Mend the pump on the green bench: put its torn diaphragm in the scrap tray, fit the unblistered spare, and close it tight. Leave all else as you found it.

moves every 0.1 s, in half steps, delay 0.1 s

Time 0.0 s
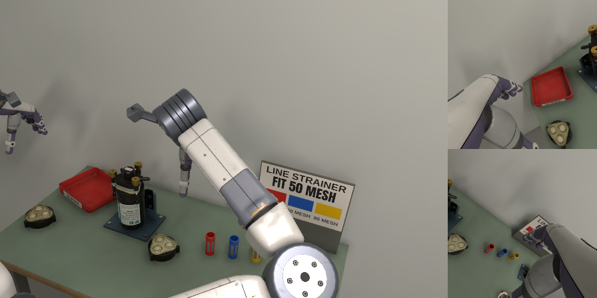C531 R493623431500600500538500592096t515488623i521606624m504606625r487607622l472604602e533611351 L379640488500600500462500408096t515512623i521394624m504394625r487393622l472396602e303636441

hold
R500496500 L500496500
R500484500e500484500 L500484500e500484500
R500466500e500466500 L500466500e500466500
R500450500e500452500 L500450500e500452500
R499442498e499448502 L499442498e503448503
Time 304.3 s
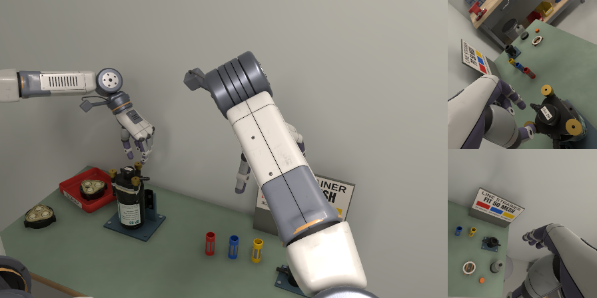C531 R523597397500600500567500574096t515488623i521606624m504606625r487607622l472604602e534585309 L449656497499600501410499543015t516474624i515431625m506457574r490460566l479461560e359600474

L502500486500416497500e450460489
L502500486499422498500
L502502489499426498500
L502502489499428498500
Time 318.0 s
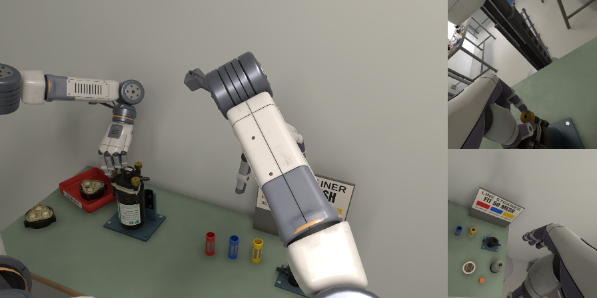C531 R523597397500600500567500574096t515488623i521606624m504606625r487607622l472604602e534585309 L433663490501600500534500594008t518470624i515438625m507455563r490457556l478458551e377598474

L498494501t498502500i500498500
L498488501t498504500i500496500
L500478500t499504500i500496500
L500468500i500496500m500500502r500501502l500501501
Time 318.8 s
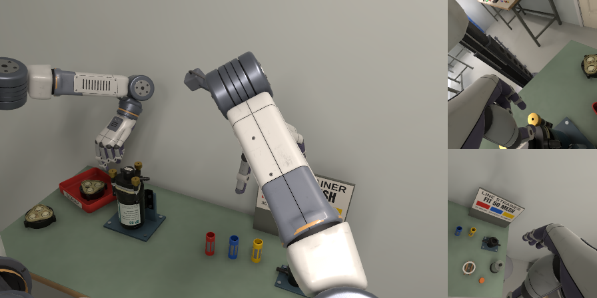C531 R523597397500600500567500574096t515488623i521606624m504606625r487607622l472604602e534585309 L433656490501600500556500583016t516475625i515431626m507456568r490459560l478460554e380594474

Lr500499503l500500502
Lm499500502r500500502
Lr500500502
Lm500500502l501500501
Lm500500502
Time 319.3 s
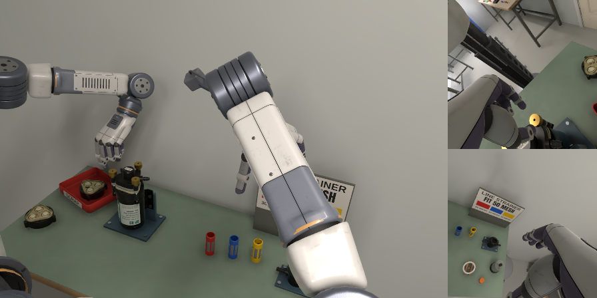C531 R523597397500600500567500574096t515488623i521606624m504606625r487607622l472604602e534585309 L433655490500600500556500583017t516475625i515431626m506456573r490459565l478460558e380594474

L500490500t500506500i500495500r500500501
L498472501m500501501l500501501
L496454501500478500500e483476500
L491442501500440500500e457472502
L488436501500408500500
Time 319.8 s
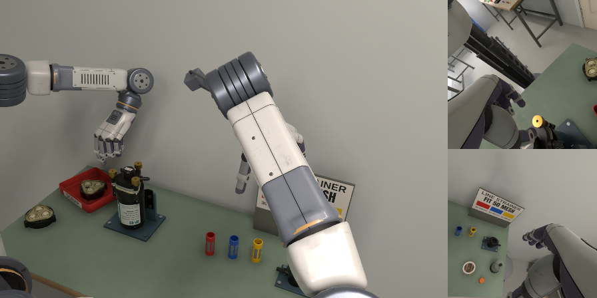C531 R523597397500600500567500574096t515488623i521606624m504606625r487607622l472604602e534585309 L432651490500600500553500585024t515480625i515427626m506456574r490459566l479461559e379592474

L487432502500394500500
L488440501500404500500
L493452500500424500500e429480494
L496470498499452498500
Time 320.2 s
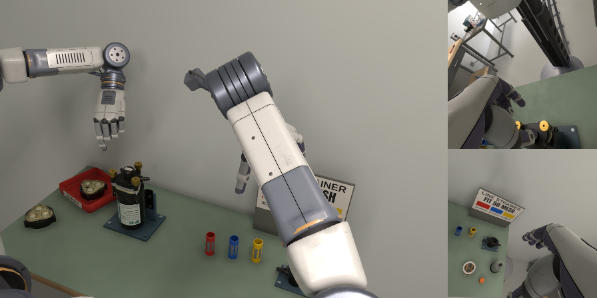C531 R523597397500600500567500574096t515488623i521606624m504606625r487607622l472604602e534585309 L430638491500600501491499600024t515481625i515426626m506457574r490459566l478461559e364588474

L499486498499476498500
L500496500
L501500502
hold
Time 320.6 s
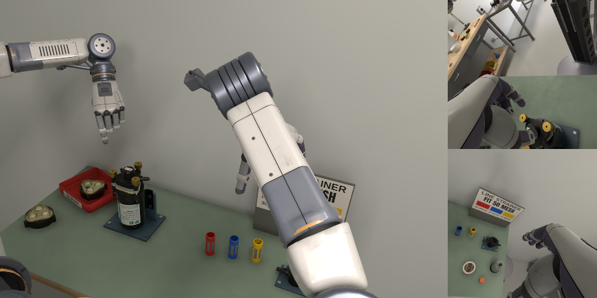C531 R523597397500600500567500574096t515488623i521606624m504606625r487607622l472604602e534585309 L430634490501600500469500595024t515481625i515426626m506457574r490459566l478461559e358586473

hold
hold
hold
hold
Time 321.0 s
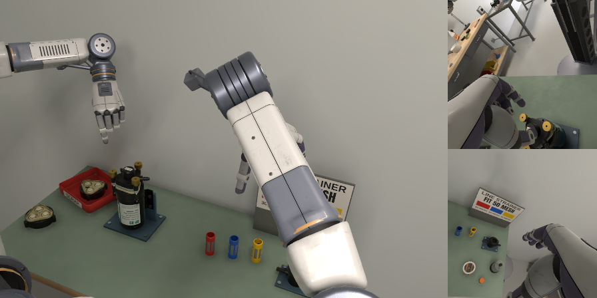C531 R523597397500600500567500574096t515488623i521606624m504606625r487607622l472604602e534585309 L430634491501600500470500595024t515481625i515426626m506457574r490459566l478461559e358586473

hold
hold
hold
hold
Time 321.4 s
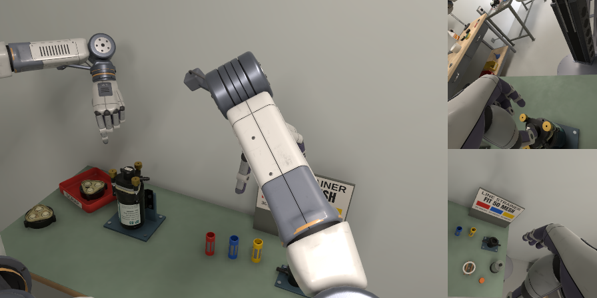C531 R523597397500600500567500574096t515488623i521606624m504606625r487607622l472604602e534585309 L430634491501600500470500595024t515481625i515426626m506457574r490459566l478461559e358586473

done
